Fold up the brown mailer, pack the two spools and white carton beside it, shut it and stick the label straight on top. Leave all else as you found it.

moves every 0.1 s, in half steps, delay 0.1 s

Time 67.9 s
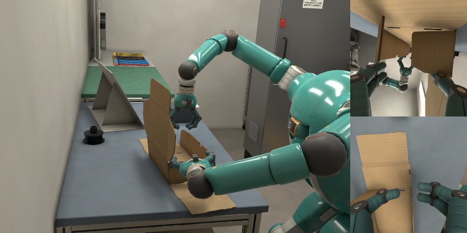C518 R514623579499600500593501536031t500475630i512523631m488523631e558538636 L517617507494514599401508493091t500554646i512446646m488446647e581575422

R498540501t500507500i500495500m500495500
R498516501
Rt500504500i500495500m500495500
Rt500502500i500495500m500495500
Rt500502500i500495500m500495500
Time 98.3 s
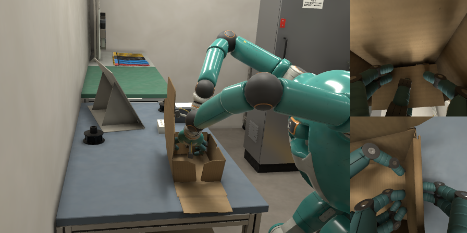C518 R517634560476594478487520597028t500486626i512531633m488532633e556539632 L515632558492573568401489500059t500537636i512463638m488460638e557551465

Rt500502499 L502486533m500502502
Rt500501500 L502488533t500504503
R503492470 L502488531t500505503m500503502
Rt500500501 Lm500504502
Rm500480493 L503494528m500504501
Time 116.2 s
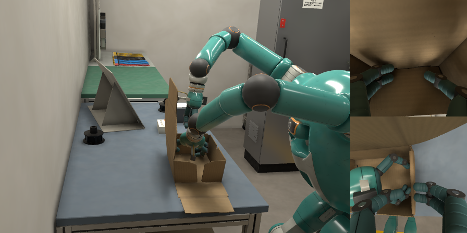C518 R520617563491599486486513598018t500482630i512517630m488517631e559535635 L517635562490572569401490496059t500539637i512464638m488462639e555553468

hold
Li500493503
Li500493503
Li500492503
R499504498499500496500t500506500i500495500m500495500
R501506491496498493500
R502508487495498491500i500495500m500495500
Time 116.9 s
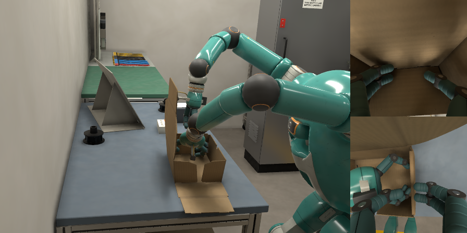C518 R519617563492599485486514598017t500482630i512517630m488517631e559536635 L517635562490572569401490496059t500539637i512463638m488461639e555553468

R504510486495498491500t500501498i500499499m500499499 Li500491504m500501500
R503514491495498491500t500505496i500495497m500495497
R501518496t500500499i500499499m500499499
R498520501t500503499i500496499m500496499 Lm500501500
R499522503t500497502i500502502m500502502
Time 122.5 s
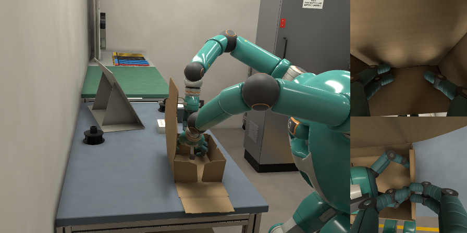C518 R519621563499599486485513598001t500490630i512509631m488508630e556539633 L516634562490572569401490496062t500539637i512457639m488462638e556553468

L504498501501498502500i500506500
R501512497m500501503 L506494504501496504500i500506500
R501514497i500501503 L504496511i500503500
R501516497m500502504 L499498517i500500499
R501518497m500502505 L496496520
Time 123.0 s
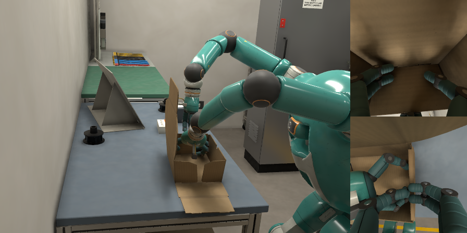C518 R519622563498599487485513598000t500491630i512507629m488507628e556539633 L517634562488572568401488495059t500539637i512463639m488463637e556551469

R501522497 L495496523500498500500m500498502
R501524496i500501504m500502506 L495498525
R501526496i500502504 L496500527t500500501
R503528495m500503507 L497502524m500499503
R503530495 L498506521t500500502
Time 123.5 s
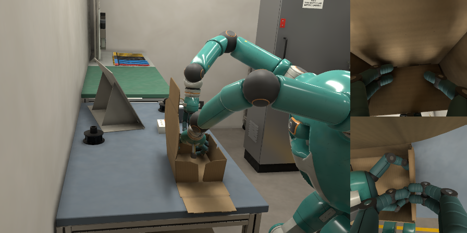C518 R519622563498599487485513598000t500491630i512507629m488507628e556540633 L517634563488572568401488495059t500539636i512462638m488462637e556551470

Ri500502505 L498512521
Ri500503505m500504508 L498516521
L500520521t500501502m500500504
R503526495m500504509 L499518517
R503516495i500504506m500505509 L500518513i500500501
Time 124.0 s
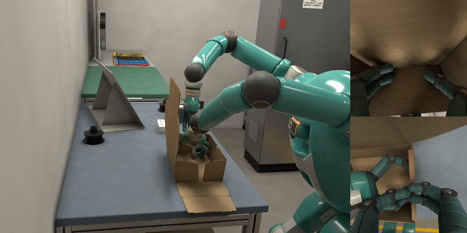C518 R519622563498599487485513598000t500491630i512507629m488507628e556540633 L517635563487572569401488494058t500538637i512463637m488462637e555552470

R503504495e499494492 L499518509m500499504
R503494497m500504508 L500518506i500499502
R502488499i500502502 L501518504t500502501i500498502
Ri500499498m500502503 Lm500498503
R498498501i500498496m500500499
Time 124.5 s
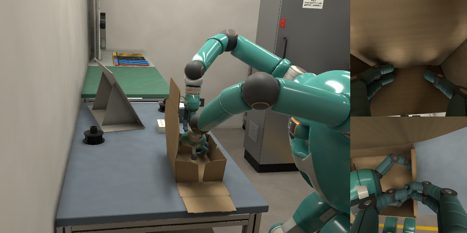C518 R519619563499599487485513598003t500491630i512511635m488512637e556538633 L517635563488571569401489495058t500539638i512464638m488463639e555552469

Ri500498496m500498496 Lt500501500i500496502m500497502
Rm500497494
Lt500501499
Rm500498497 Li500495502m500497501
R499500503 Lt500500499m500496501
Rm500500499 Li500495502
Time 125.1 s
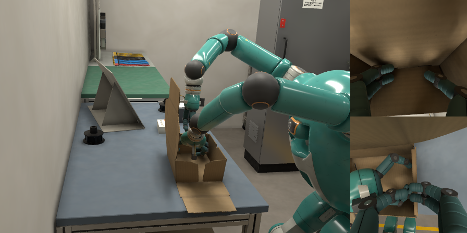C518 R519619563499599487485513598001t500490630i512508631m488508631e557538633 L517635563488572569401489495059t500540638i512464638m488463639e555552469

Lt500499500i500495502
L501518504i500495502
hold
R497500503t500498500i500503500m500503500 Li500494503m500497501
R495482518t500491500i500509500m500509500
R494458533t500498500i500502500m500502500
R495442523490508495500t500491500i500509500m500509500
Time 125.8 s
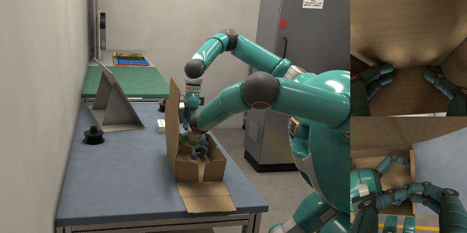C518 R519617564499599487485513598005t500488630i512511631m488511630e558537634 L517635563488572569401489494059t500539637i512463638m488462639e555552469

R497434499478516490500t500486500i500514500m500514500
R498430486471520488500t500480503i500523506m500523506e522492529 Li500494503m500498500
R499430484469520489500t500481509i500523514m500523514
R499432484469522489500t500474515i500523514m500524514
R499434484469522487500t500474512i500521509m500522509
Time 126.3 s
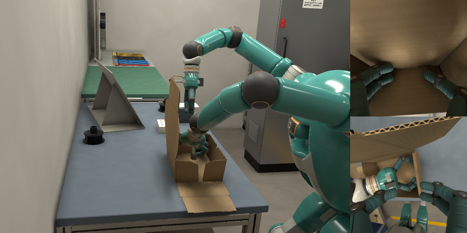C518 R518600565502596470498530596041t500471631i512529634m488529634e563535642 L517635563488572569401489494059t500539637i512463638m488462639e555552469

R499432484469520489500t500480507i500515504 Li500493503
R496432482471520488500i500513501m500512501
R489434480471520488500t500496500e512496511
R479438479469522489500t500498499
R462452479469522489500
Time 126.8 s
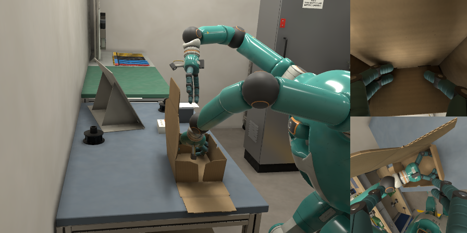C518 R518579559503582442523556580099t500441646i512557647m488557646e567535648 L517635563488572568401489494060t500539637i512463638m488462638e555552470

R443470478469520489500 Lm500499500
R433488480469520489500 Li500493504
R431498480471520488500
R452530488481514492500
R480568496491506499500t500502500i500498500m500499500e492526507 Li500492504
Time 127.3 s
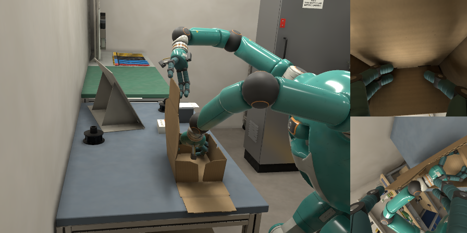C518 R503571552497562422544571555101t500440645i512559646m488558646e563541646 L517635563488572568401489494060t500539637i512463638m488462638e555552470

R499562503495498512500e501520516
R508534504495490523500t500503500i500497500m500497500
R509512503495486529500t500505501i500497501m500496501 Lm500500501
R509504503494486533500t500501500i500498500m500497500 Lm500501500
R512502505494484533500t500502501i500496501m500496501
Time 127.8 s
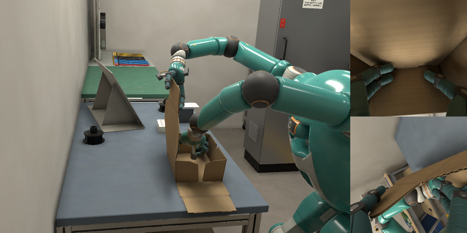C518 R502582552493556417532580551096t500443645i512556646m488556646e563547650 L517635563488572568401489494060t500539637i512463638m488461638e555552470

R514504506496482533500t500511501i500489501m500490501
R516506503496482533500t500521500i500483500m500483500 Li500491503
R518506503498482532500t500532497i500474499m500475499
R515506501500482532500t500526496i500476498m500480498
R509508503503482530500t500521496i500475498m500485498
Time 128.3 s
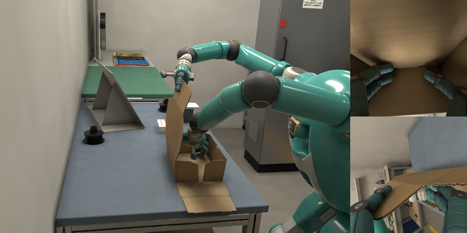C518 R507582553489550414498586550069t500459646i512550647m488540647e566551656 L517635563488572568401489495059t500539637i512463638m488462638e555552470

R505512503506482532500t500519495i500476497m500490498 Li500490503
R505516503508482533500t500515496i500482496m500495497
R503520501510482532500t500509497i500490496m500500497
R500526500514484531500t500507498i500496497 Lm500501500
R494530500522486524500t500506499i500499499m500503499e490482482
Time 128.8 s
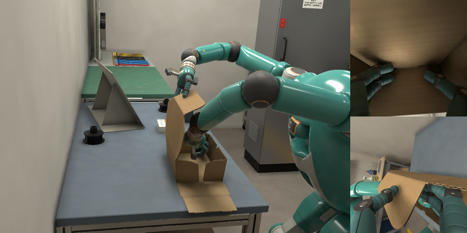C518 R510584552489551415470580552038t500471644i512529645m488523644e567553658 L517635563488572568401489494059t500539637i512463638m488462638e555552470

R489536497534484514500m500503500e478474465 Li500489504
R488538495541492504500t500505499i500503500m500505500 Li500488504
R487536498542502495500t500498501i500511502m500511503
R488536502543510489500t500493501i500517503m500515503 Li500487504
R487534504542516487500t500492502i500518504m500515504 Li500487504
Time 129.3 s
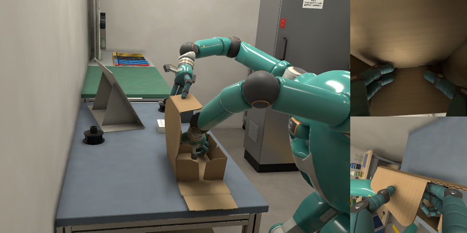C518 R507585553488567427461564566049t500462644i512526643m488530643e565546652 L517635563488572568401490494059t500539637i512464638m488462638e555552470

R489530504541518485500t500495502i500517502
R488526502539518483500m500506501 Li500486504
R487524500539518483500t500501502i500504500m500503500
R483522499539520485500m500503500
R476520497539520485500
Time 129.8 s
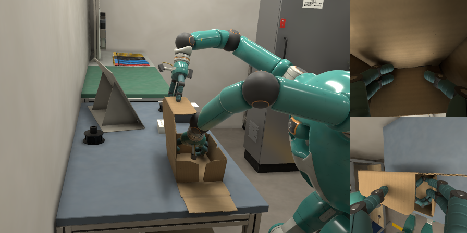C518 R504588556490587451482547586081t500449645i512548647m488545647e560538640 L517635563488572568401489494059t500539637i512463638m488462638e555552470

R469516495539520485500t500503501m500502500 Li500486503
R462514493538520488500 Li500486503
R460514494536518488500
R454518494536514493500t500505500
R451520492534508495500t500506500
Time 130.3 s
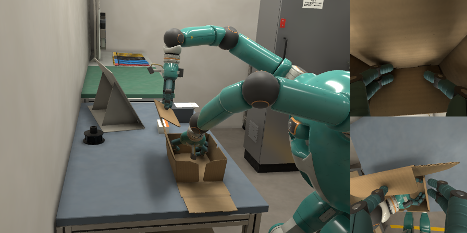C518 R496591555497598480501520598082t500448646i512548647m488547647e553535617 L517635563488572568401489494059t500539637i512462638m488462638e555552470

R483498514525504498500e498494448
R528464541t500506500e521460527
R547442567e535448571
R546444578501502497500
R536450585
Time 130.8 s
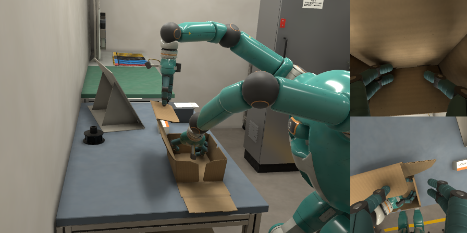C518 R496585562498600496504504600077t500453646i512547647m488547647e555530613 L516635563488572568401489494059t500539637i512461638m488463638e555552470

R526456588
R516472562t500500499 Lt500500499i500488503m500499500
R505490523t500498500
R499500503t500497500
Lt500500501
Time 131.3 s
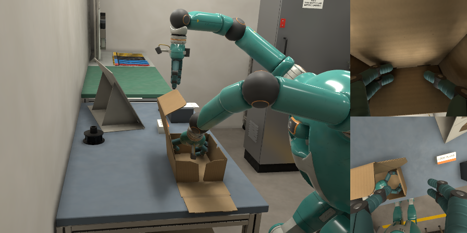C518 R503576579499600497505503600076t500454645i512547647m488547647e562526628 L516635563488572568401489494059t500539637i512461638m488463638e556552470

Lt500500501
Li500489503
R493512519492502501500t500505497i500495498m500495498
R482538556473504500500
R470558585458506499500i500495496m500494496
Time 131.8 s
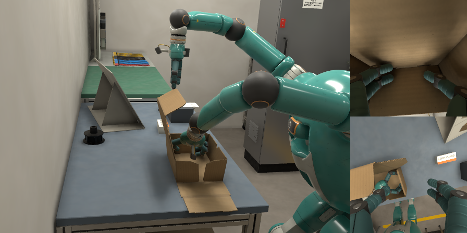C518 R502576580498600495505505600076t500453645i512546646m488546646e562526630 L516635563488572569401489494060t500539637i512461638m488462638e555552470

R459566589452506501500t500505495i500496495m500496495e518560589
R444564562453506503500t500507499i500494499m500495499 Lm500500501
R425560522454506502500t500501498i500498497m500498497
R415556485454506502500t500503500i500497500m500497500 Li500489503m500501500
R423552451454506502500t500510498i500492498m500492498
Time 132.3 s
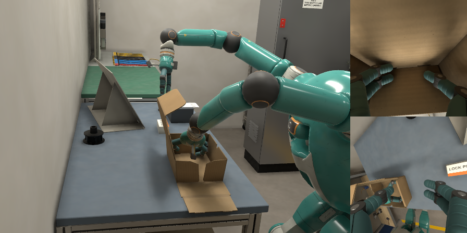C518 R489592596496589454511546588060t500462641i512538642m488538642e563543647 L516635563488572568401489494060t500539637i512462638m488462638e556552470

R447542427456506501500t500500498i500501500m500501500
R481534407458506501500t500504500i500496499m500497499
R507526397469506502500t500493500i500504498m500504498 Li500490503
R520520393484504501500t500499500i500500499m500500499e499504496
R523512413498500501500i500501500m500501500
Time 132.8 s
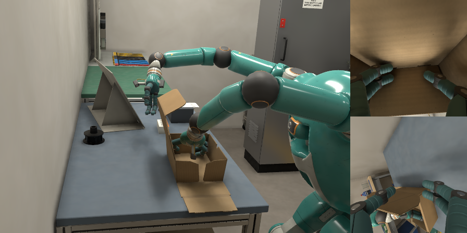C518 R479602575492566425515575564053t500465640i512535640m488535640e555558643 L516635563488572568401489494059t500539637i512462638m488463638e556552470

R520504456510498499500t500499501i500502502m500502502 Li500490503
R517498493516498497500t500493505i500506506m500506506 Li500490502
R516492505518500498500t500493506i500507506m500507506 Lt500500499
R516492505518500498500t500491505i500508505m500507505
R516492503518498496500t500494502i500505502m500507503 Lm500499500
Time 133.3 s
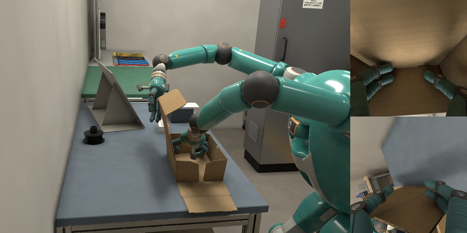C518 R484603564493572431515570570067t500458643i512541645m488542645e554552640 L516635563488572568401489494059t500539637i512462638m488463638e555552470

R516494503517502493500t500494501i500505501m500508502
R514494504515510482500m500507501 Lt500500501
R512494505513518475500t500496500i500505500m500507500 Li500491503
R511494503510522472500
R513496502505522471500t500496500i500504500m500505499
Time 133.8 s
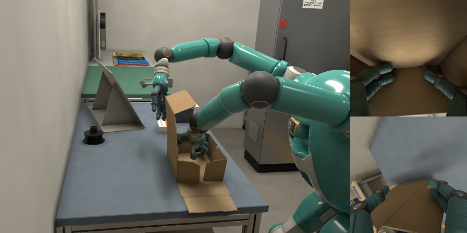C518 R489601565499581442527556578083t500450646i512548647m488553648e555546637 L516635563488572568401489494059t500539637i512462638m488462638e555552470

R513496500504522472500m500503499
R512496498499524471500i500503500m500503499
R513498496495526472500i500502500m500501500e503490497
R513500494494526475500t500499500m500500499e508494506
R512496492491526478500m500499500e506500513 Lt500501499
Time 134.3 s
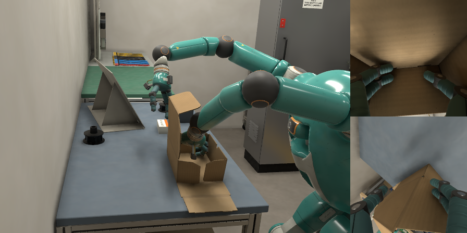C518 R493600565508581442557544569092t500446646i512553647m488557647e554544634 L517635563488572568401489494059t500538637i512462638m488462638e556551470

R512500492489528478500m500498500
R512500490486530483500m500497500
R511502488485532486500m500499500 Li500490504
R508502487486532488500t500507500i500495500m500494501 Lt500501500
R506502486485532492500t500515500i500489500m500489501
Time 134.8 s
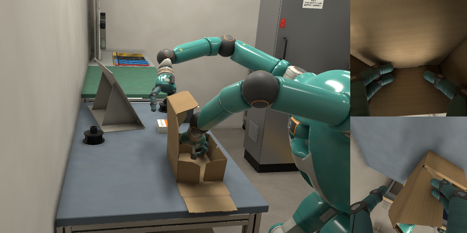C518 R496600562504574432580538546092t500446646i512553647m488556646e557544640 L517635563488572568401489494059t500538637i512462638m488462638e555552470

R503504484484534497500t500525498i500481500m500480501
R504504486483534499500t500522497i500482499m500481500 Lm500500501
R504504486484534503500t500491500i500505500m500502500
R503502501488528502500t500482501i500512500m500509499
R503498537494514500500t500478500m500512499
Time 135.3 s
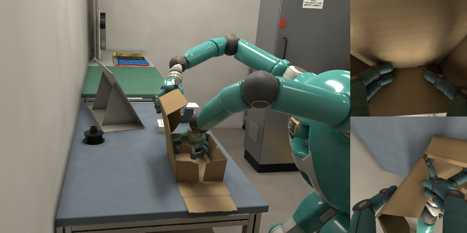C518 R497600558484563424591540514054t500467645i512536647m488540647e563544648 L517635563488572568401489494060t500539637i512462638m488462638e555552470

R497492564t500491500m500508499e530500535 Lm500501500
R488482569t500498499m500505499
R481474565t500502500
R479470566m500501500
R484476554m500497501
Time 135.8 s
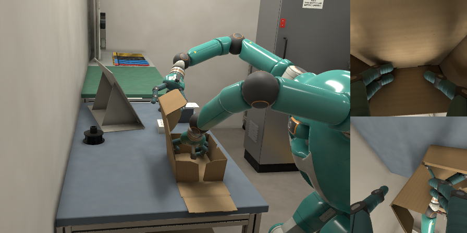C518 R495595572479561424591541507085t500449645i512549647m488553646e570544656 L517635563488572568401489494060t500539637i512462638m488462639e555552470

R490490526m500496501 Lm500501499
R496500506
hold
hold
R540514513510502497500t500504500i500496500m500496500 L509498474489498499500t500499501
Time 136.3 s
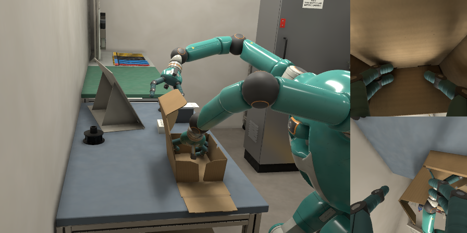C518 R493592579479561424591540507083t500450645i512549647m488550647e572544658 L517635563488572568401489494059t500539637i512462638m488463638e555552470

R583528524518502492500 L512476446478498497500i500489503
R601530528522502491500i500496500m500496500 L514458431472498498500i500492501
R603530526524502490500t500502500i500495497m500495498 L513448429472500496500i500505498
R600532525524502490500t500502500i500495496m500495497e555514539 L513446429471500495500i500509497
R594532518524502490500t500502499m500496496 L511444429471500495500t500500499e541438489
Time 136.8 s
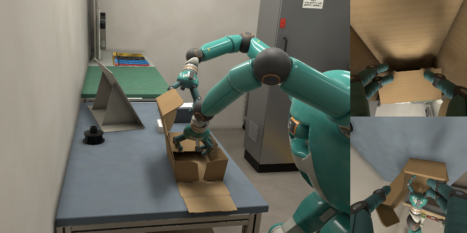C518 R513599585481574435593534511074t500454645i512545646m488545647e584542666 L519627549489583554401491495063t500538638i512453641m488463638e562535470

R579528483524502490500t500503497 L510438434468500493500e536454480
R559522441524500490500t500502500i500499499m500499499e466480473 L509436436466500492500i500502499e530466482
R533516412524502488500t500507500i500495499m500495499 L507434437464500493500m500499501e525474486
R513512397524502488500t500501498i500501500m500500499 L507440437464500493500t500503504i500496506m500495507e517486482
R497510392525502492500i500501500m500501500 L509462443479496494500t500511509i500492508m500491508e513502462
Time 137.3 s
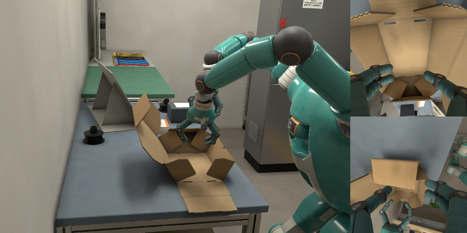C518 R532606576487588454596522516065t500458644i512540643m488540643e582540664 L523611531494596528400495497059t500538637i512462638m488463638e571523465

R487516393523504493500 L508490447499492496500t500516508i500486507m500485507e511518442
R468522399522504491500t500499499 L509504449508492498500t500517505i500487504m500486504e514526431
R456530409522502491500i500501500 L509504451508492499500i500489501m500489501e518528431
R458554427523502493500 L509504451508492499500m500494500e520530433
R469578449523502493500 L509502451510490499500i500497500e524530436
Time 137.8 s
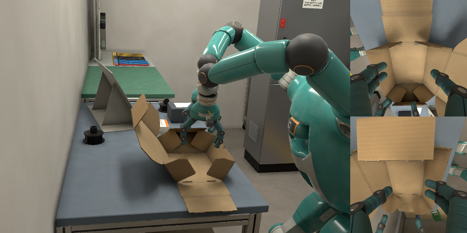C518 R527611549495597474598509517066t500458642i512540643m488541643e559530629 L525607516496597523400498491095t500557646i512446647m488445647e575527450

R480596471523502493500 L508502451510490499500e528524443
R490602488521502493500 L508512453508492499500t500501500i500498500m500498500
R497580497514502498500 L509544462t500509500i500491500m500491500
R498556501 L507578475502500499500
R499540503 L501584504
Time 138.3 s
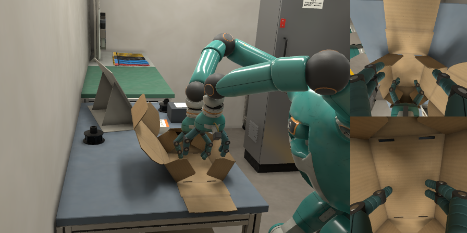C518 R523635541502600494599499516066t500458642i512541643m488541643e549540606 L527611503494595530401499484103t500561646i512440647m488441647e581534436

R501532502 L494568533t500502500i500498500
R501522502 L491540551
L490518554
Ri500500502 L488506554e470494545
L488502554e473492546
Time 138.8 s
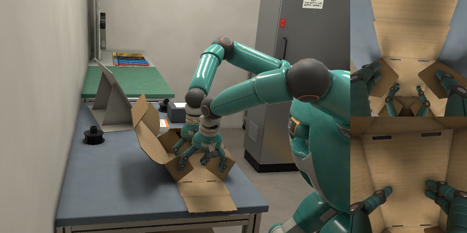C518 R523639541502600494599499516066t500458641i512541641m488541642e547543605 L526626511495595530401500484116t500568646i512434647m488434646e573539442

Ri500500503 L488500554
L489500550
L493500530
L497500505t500496500i500504500m500504500
L503494470t500488502i500509502m500509502
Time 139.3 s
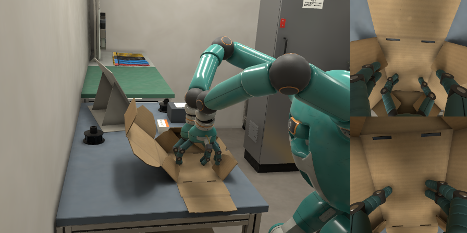C518 R523639541502600494599499516066t500458641i512541641m488541642e547543605 L524626524495595530401500484116t500567646i512434647m488434647e567538453

Ri500500504 L508488439t500476502i500518503m500518503
Rt500500501m500501501 L511484423t500467500i500526502m500525502
L511482423t500473499m500522501
L512480425t500481497i500517499m500517499
L511482429498504501500t500485495i500515496m500515496e546498452
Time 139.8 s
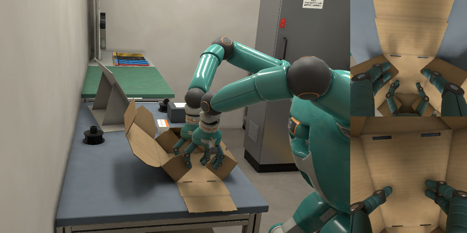C518 R523639541503600494599498516066t500458642i512541642m488541643e547543605 L526622509494595531401499484060t500535647i512458649m488458649e575538440

L509488443496524506500t500524499i500497493m500497493e535498466
L505492456494546513500t500519500i500502483m500501483
Rt500501500i500501503 L503496463492556515500t500512495i500500485m500499485
L504498465490558516500t500493488i500505489m500504489
L504498465490558516500t500488485i500501496m500501496
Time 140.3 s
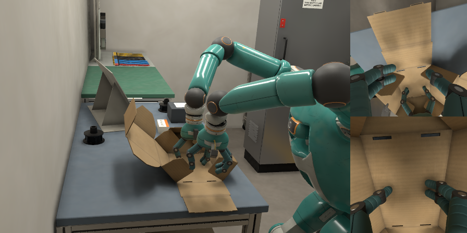C518 R523639541503600494599498516066t500458642i512541642m488541643e547543605 L529619494495596528401491513059t500544645i512469635m488468635e584539430

L503496463492558515500t500490489i500501499m500502499
Rm500500499 L504498467492554515500t500490497i500505498m500505498
Ri500502503 L502502480494532508500t500504503i500501500m500501500
Lt500503499
Rt500501499 Lt500501498
